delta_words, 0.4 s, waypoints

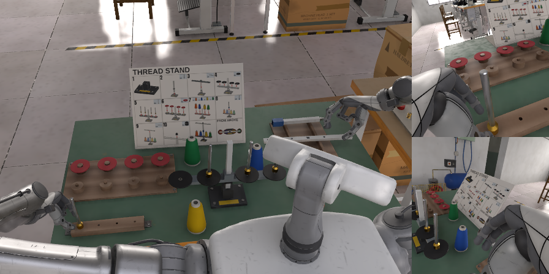R 388 785 975, -43 88 -22, -66 -14 74, 44, tips 14 21 134, 26 81 135, 7 81 136, -11 43 71. L -404 971 792, 42 91 7, 11 2 -99, 17, tips 15 -27 134, 16 -74 135, 7 -47 80, -11 -44 71. Base. Camera 1028, -1 64 77, 100 1 0

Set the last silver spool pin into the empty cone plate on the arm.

R right 0 open 1t500500500r500501499 L right 12 down 21 away 2 close 5t500497500i500502500m499500500r500501500 B500500500
